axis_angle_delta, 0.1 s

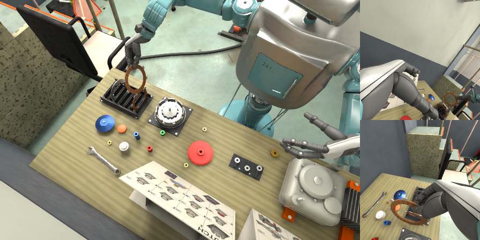R 523 -469 302, 53 36 -77, 13 -93 -35, 0, tips 15 41 123, 25 52 125, 6 54 125. L 481 153 464, -8 -96 -26, -99 10 -7, 96, tips 15 12 123, 21 -106 124, 4 -106 125. Base. Camera 855 53 977, -34 -28 -90, -63 78 -1

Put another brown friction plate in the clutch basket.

right position: -0.8 1.7 -0.6; rotation: 0.96 0.23 -0.16 9.5; gripper: 0.1; thumb: 0.5 3.6 -2.1; index: -0.7 -1.8 -1.0; middle: -0.1 -1.8 -1.1
left position: 0.0 0.0 0.0
base: 0.0 0.0 0.0
